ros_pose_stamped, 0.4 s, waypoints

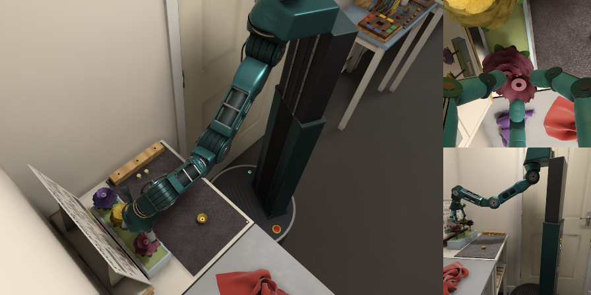R 567 311 216, -1 -1 -100, -97 26 1, 31, tips 0 -23 152, 21 12 152, -21 12 152. Base. Camera 535 765 1249, -23 -53 -81, -94 34 5
pose: {position: {x: 0.5672, y: 0.3114, z: 0.2159}, orientation: {x: 0.609, y: -0.793, z: 0.000, w: 0.007}}
gripper: {position: 0.0312}
thumb: {thumb_x: 0.0000, thumb_y: -0.0227, thumb_z: 0.1518}
index: {index_x: 0.0212, index_y: 0.0122, index_z: 0.1518}
middle: {middle_x: -0.0213, middle_y: 0.0123, middle_z: 0.1518}
base: {forward: 0.0000, left: 0.0000, turn_left: 0.000}

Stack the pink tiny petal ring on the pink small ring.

pose: {position: {x: 0.5779, y: 0.3249, z: 0.2122}, orientation: {x: 0.612, y: -0.791, z: -0.003, w: 0.002}}
gripper: {position: 0.0166}
thumb: {thumb_x: 0.0000, thumb_y: -0.0177, thumb_z: 0.1500}
index: {index_x: 0.0136, index_y: 0.0077, index_z: 0.1486}
middle: {middle_x: -0.0133, middle_y: 0.0079, middle_z: 0.1487}
